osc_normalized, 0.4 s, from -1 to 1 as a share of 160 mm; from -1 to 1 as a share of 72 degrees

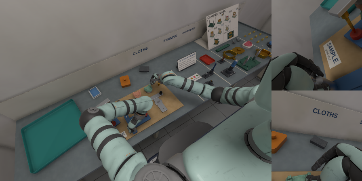R 550 -115 105, 25 40 -88, 86 -52 0, 5, tips 13 27 104, 13 52 105, 6 37 62. L 336 158 73, -1 -1 -100, 32 -95 0, 14, tips 17 -26 104, 20 -53 105, 5 -53 105. Base. Camera 63 234 827, 54 -25 -80, -50 -86 -8

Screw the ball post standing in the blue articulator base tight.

[0.002, -0.002, -0.001, 0.000, 0.000, 0.000, 0.88, 0.000, 0.000, 0.000, 0.000, 0.000, 0.000, 0.000, 0.000, 0.000, 0.002, -0.001, -0.002, -0.003, -0.001, -0.552, 1.00, 0.002, 0.038, 0.016, 0.000, -0.009, 0.006, 0.001, -0.011, 0.011, 0.000, 0.000, 0.000]
